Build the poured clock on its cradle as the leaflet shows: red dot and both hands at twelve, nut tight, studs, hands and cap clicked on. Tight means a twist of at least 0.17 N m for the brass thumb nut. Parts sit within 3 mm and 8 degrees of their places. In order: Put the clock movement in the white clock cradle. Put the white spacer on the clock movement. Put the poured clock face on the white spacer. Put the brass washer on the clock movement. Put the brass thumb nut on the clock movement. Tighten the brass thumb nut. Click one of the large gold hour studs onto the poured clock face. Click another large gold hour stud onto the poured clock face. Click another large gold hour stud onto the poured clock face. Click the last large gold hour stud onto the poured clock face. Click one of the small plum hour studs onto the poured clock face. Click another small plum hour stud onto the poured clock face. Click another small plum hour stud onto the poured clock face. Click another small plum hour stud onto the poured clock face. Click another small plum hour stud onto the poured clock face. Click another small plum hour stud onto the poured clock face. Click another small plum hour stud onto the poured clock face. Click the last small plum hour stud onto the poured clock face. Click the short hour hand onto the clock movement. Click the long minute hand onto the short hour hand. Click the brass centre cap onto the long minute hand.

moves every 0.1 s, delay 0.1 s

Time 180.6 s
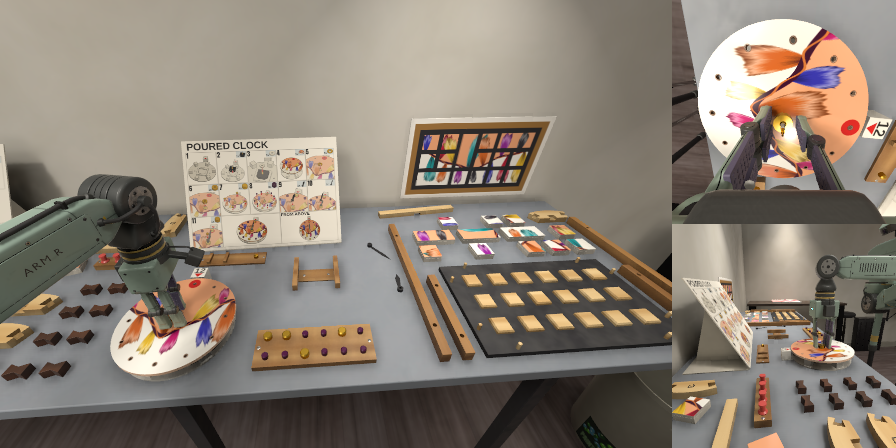C534 R421609339500600500474500597031e413552249

R499500500500449500500
R499500500500466500500
R500500500500486500500
hold
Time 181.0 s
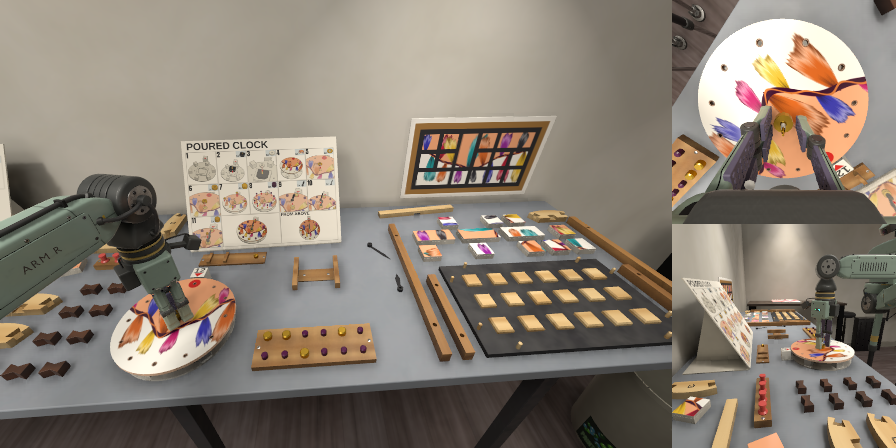C534 R421609339500600500425500566031e414551249

R500500500500500500470
hold
hold
hold
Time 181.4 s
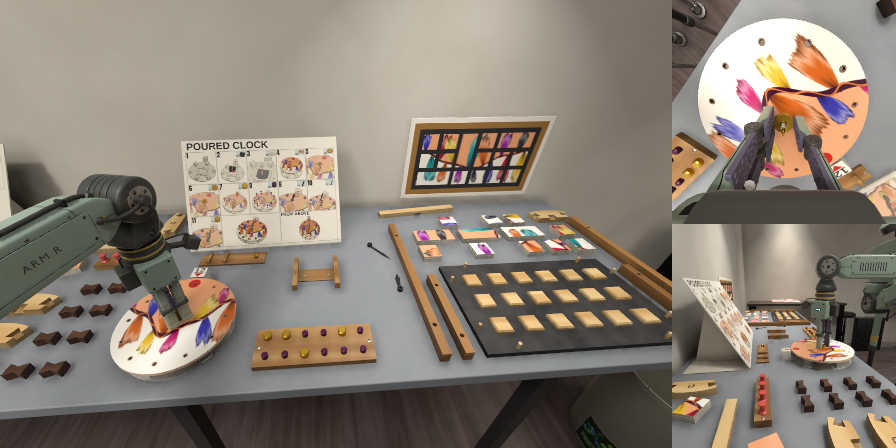C534 R421608339500600500424500566023e414551249

hold
hold
hold
hold
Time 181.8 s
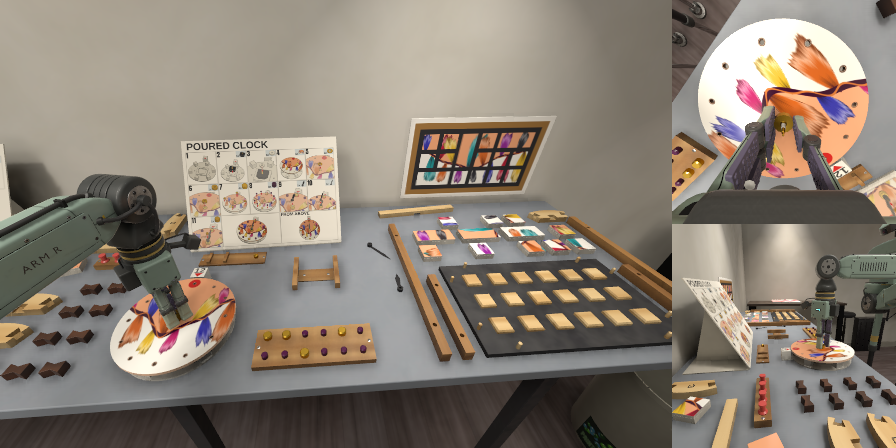C534 R421609339500600500425500566023e414551249

R500500500500504500500e501497499
R500500500500523500500e499503500
R500500500500544500500
R501500500500556500500e494517501
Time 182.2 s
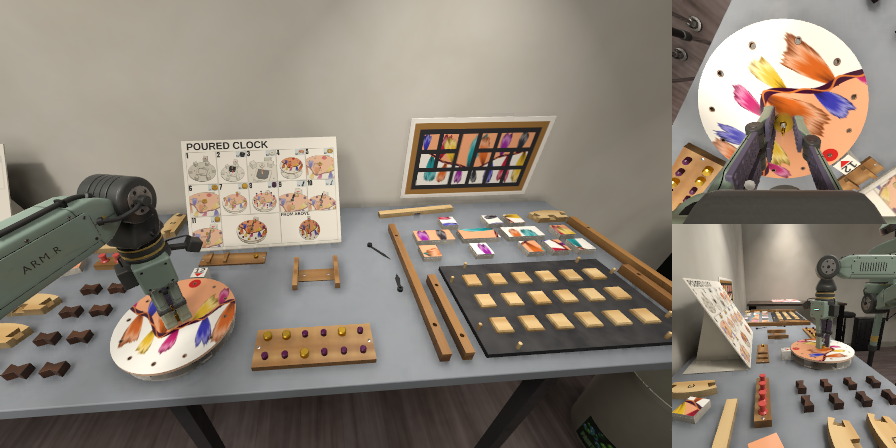C534 R421608338500600500449500586022e413552249

R501500500500558500500
R501500500500558500500e496513501
R501500500500558499500
R501500500500559499500e497512503
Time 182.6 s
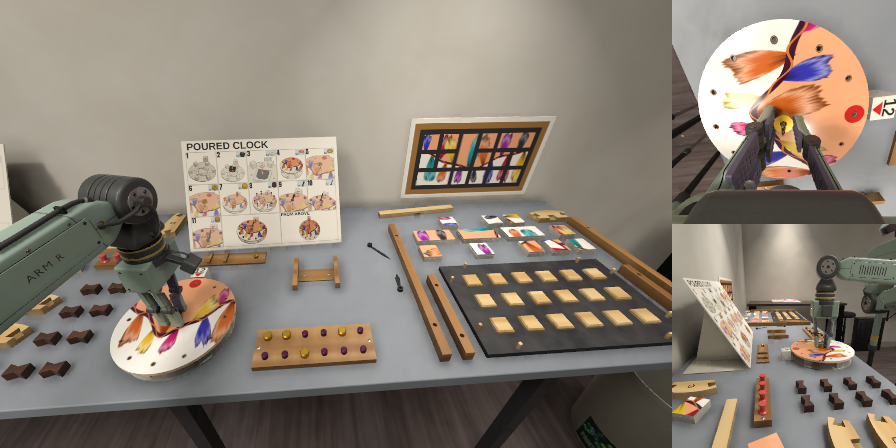C534 R421609338500600500528500596022e411559249

R500500500500558500500
R500500500500559500500
R500500499500558500500e497514502
R500500500500557499500e499505500
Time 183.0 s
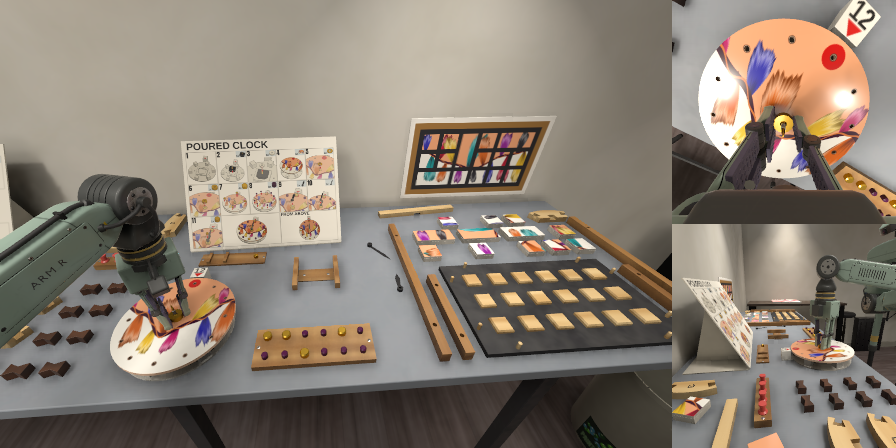C534 R421609338500600500590500544022e410565250

R500500499500557500500e501494498
R500500500500559500500e501496500
R500500500500558500500
R500500500500557499500e500501500
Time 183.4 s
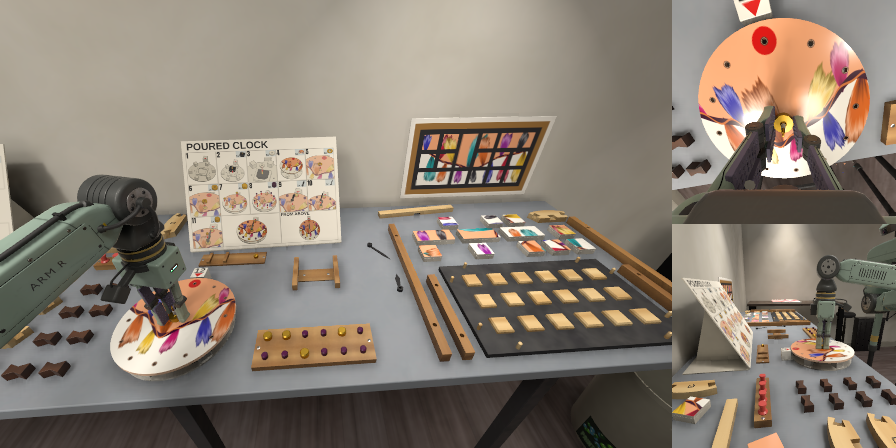C534 R421609338500600500596500473022e410563250

R500500500500557500500e501494498
R499500500500558500500e500499500
R500500500500559500500e499506503
R500500500500558500500e501496501
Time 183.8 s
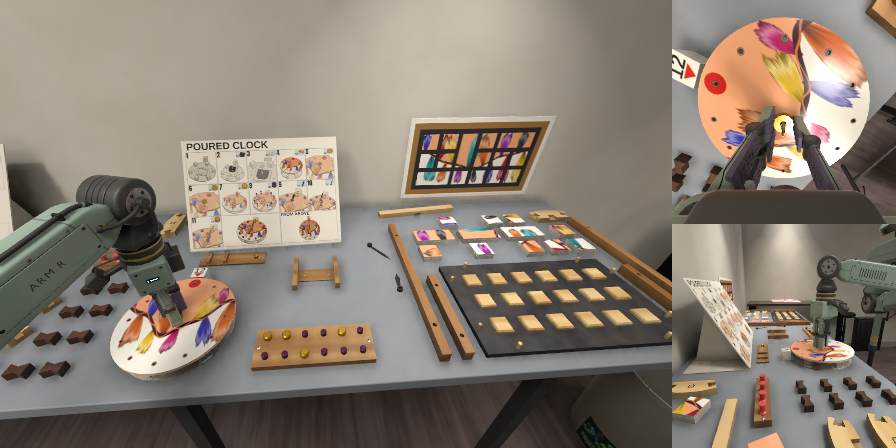C534 R421609338500600500537500407022e410565250

R500500501500559500500e501495500
R500500501500558500500
R500500501500558499500e499506502
R500500501500559499500e501495499
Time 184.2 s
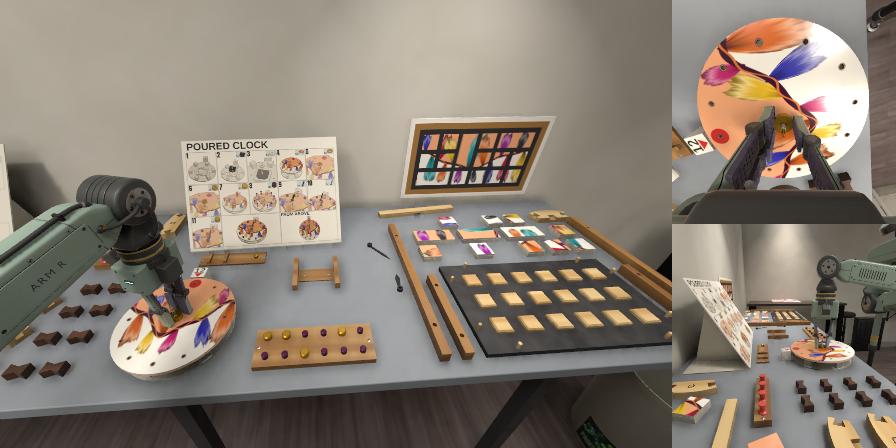C534 R421609338500600500457500410023e410565250

R501500501500556500500e501495499
R500500500500537500500
hold
hold
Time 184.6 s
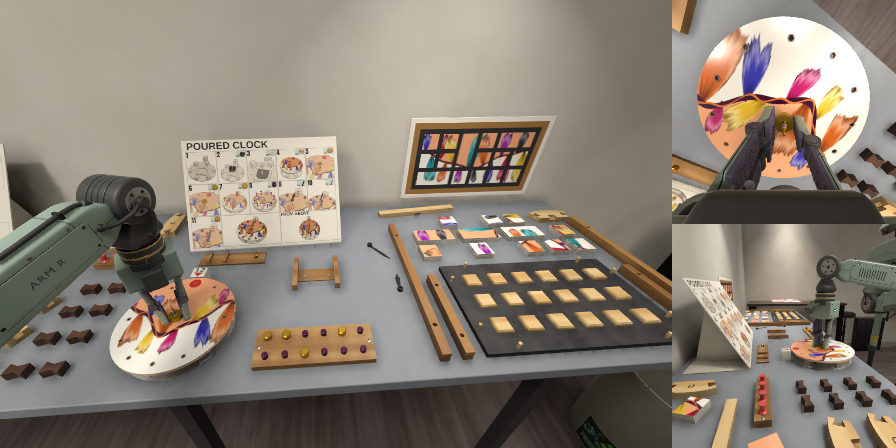C534 R420609338500600500418500443023e410564250

hold
hold
R501500500500516500500
R501500500500528500500e499505501
R500500501500523500500
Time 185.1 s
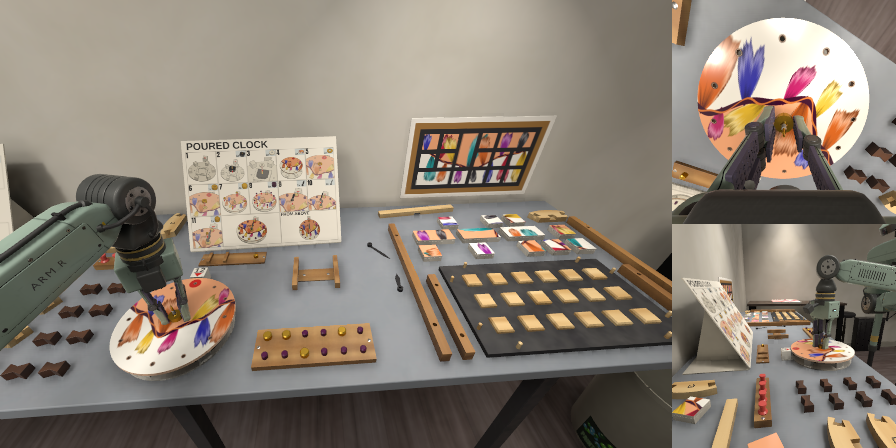C534 R421609338500600500411500455023e410565250

hold
R500500501501503500500
hold
hold
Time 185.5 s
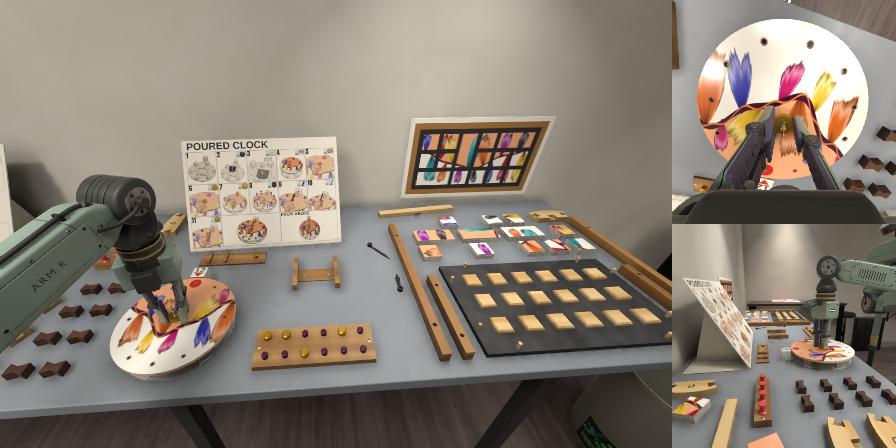C534 R420609338500600500405500467022e409566250

R501500501500500500510
R501500501500500500508
hold
hold
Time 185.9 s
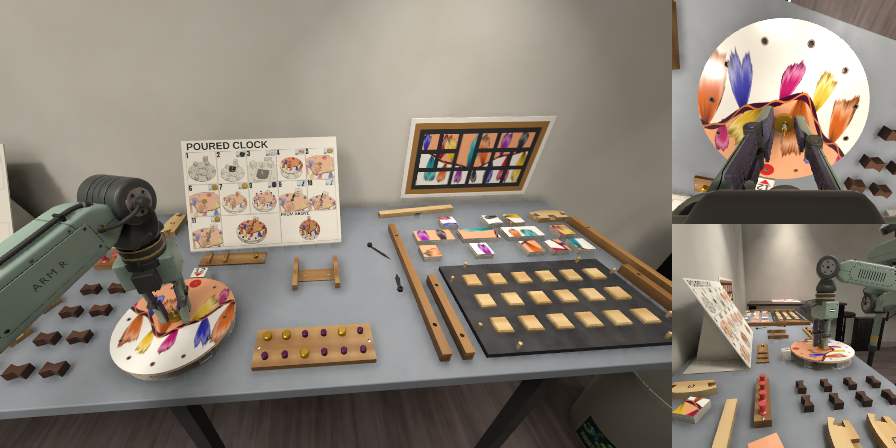C534 R421609338500600500405500467030e409566251

hold
hold
R500486500
R501473500500499500495
R506469500500495500500e504482502
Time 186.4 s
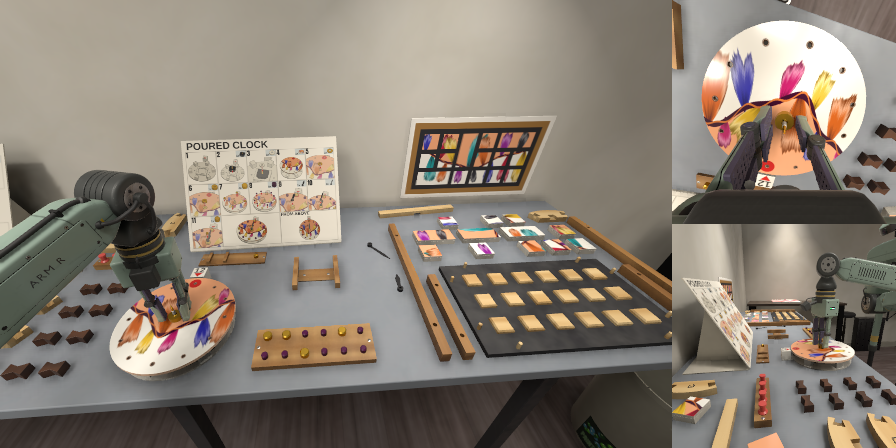C534 R421603338500600500406500467027e410563251

R512475498500490500500e504483500
R518486498500486500500e504485500
R521495497500483500500
R523500497500481500500
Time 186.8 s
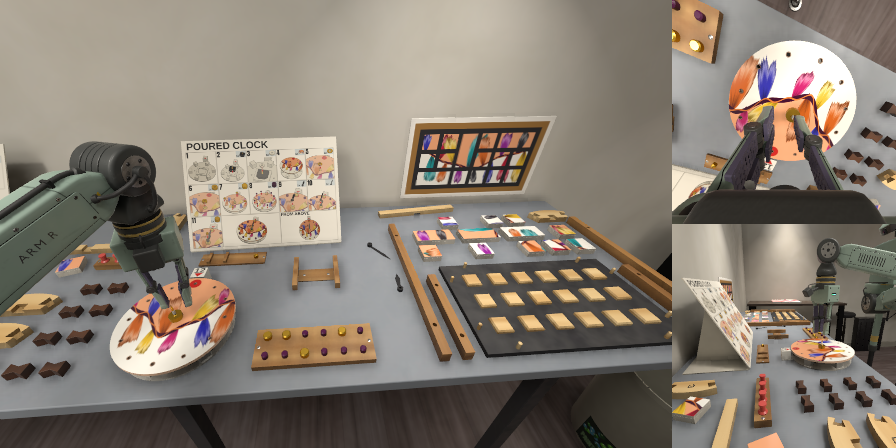C534 R427597337500600500413500450025e412557251

R523501496500480500500
R523501496500481499500e503490499
R523500497500481499500
R523500496500481500500
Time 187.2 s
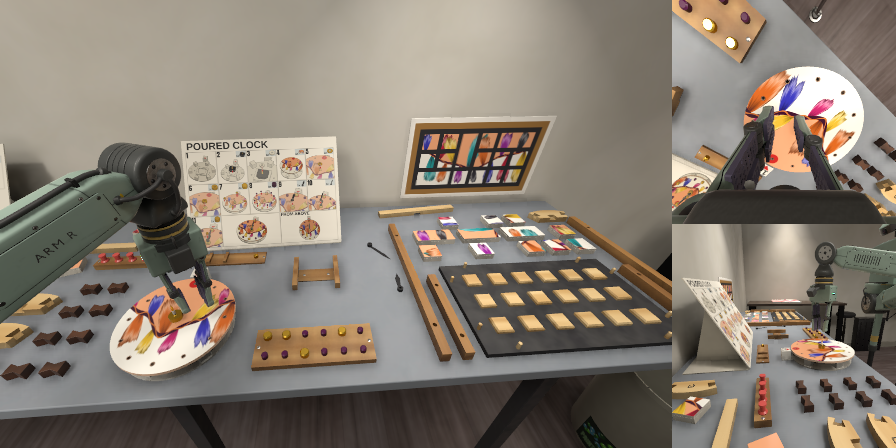C534 R437597336500600500431500428025e413554251

R523501496500481500500
R523501497500481499500
R524501497500481499500e505487501
R524501497500481500500
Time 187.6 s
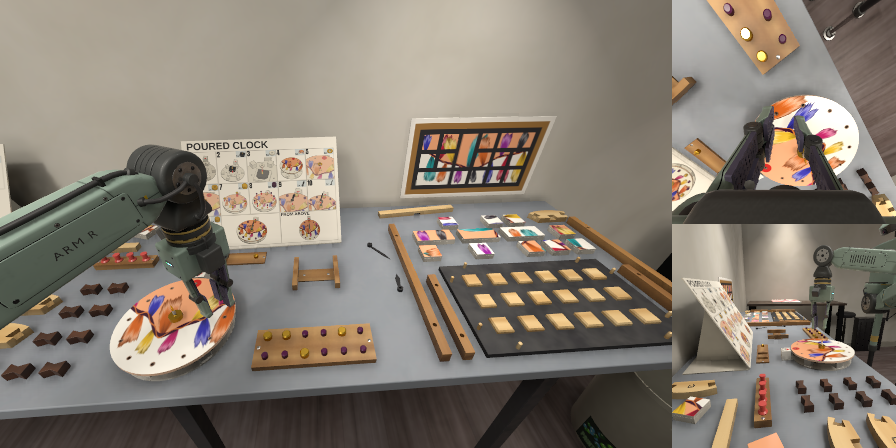C534 R447597334500600500453500412025e414550251

R524501496500481500500
R523501496500481499500e502497505
R523501496500480499500e500503509
R523501497500481500500e500502509
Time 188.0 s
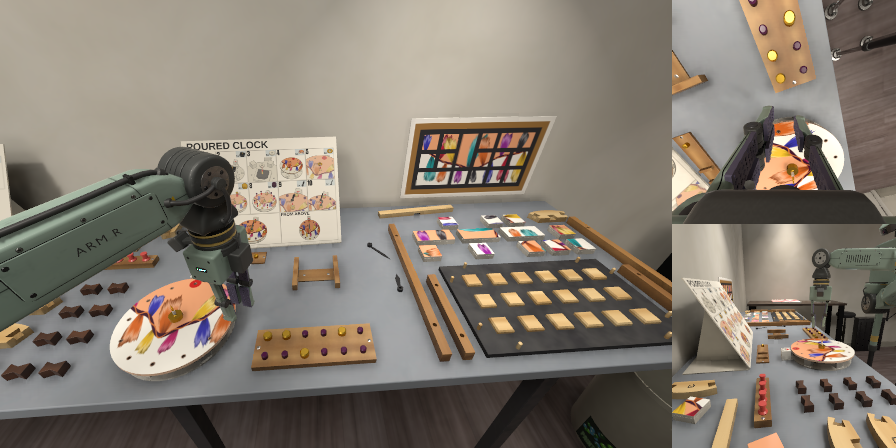C534 R457598333500600500479500402025e415547253

R523502497500481500500e500502510
R521508497500483500500e498508510
R518515497500485499500e498509509
R511523498500491499500e497509505
